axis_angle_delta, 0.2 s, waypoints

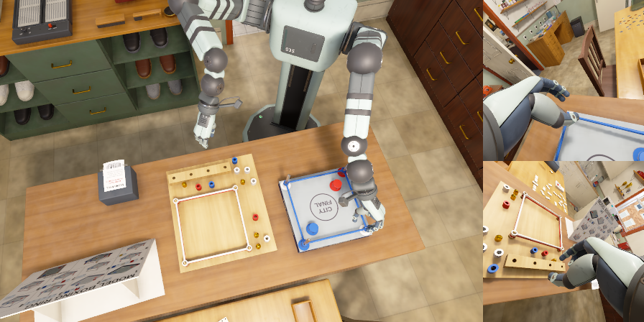R 562 -168 194, 1 0 -100, 100 0 1, 18, tips 13 18 104, 13 61 105, 5 36 62, -8 34 56. L 640 380 173, 32 -6 -95, -18 -98 0, 33, tips 12 -16 104, 20 -62 105, 5 -62 105, -8 -34 55. Base. Camera 971 127 1137, -37 -16 -92, -38 93 -1

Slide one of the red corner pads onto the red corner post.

right position: 0.1 -0.2 -0.1; rotation: 0.95 0.18 -0.25 0.8; gripper: 1.8; thumb: 0.0 0.0 0.0; index: 0.0 0.0 0.0; middle: 0.0 0.0 0.0; ring: 0.0 0.0 0.0
left position: 0.1 -0.2 0.0; rotation: 0.91 0.33 0.26 0.1; gripper: 3.4; thumb: 0.0 0.0 0.0; index: 0.0 0.0 0.0; middle: 0.0 -0.1 0.0; ring: 0.0 -0.1 0.0
base: 6.1 -9.1 0.1
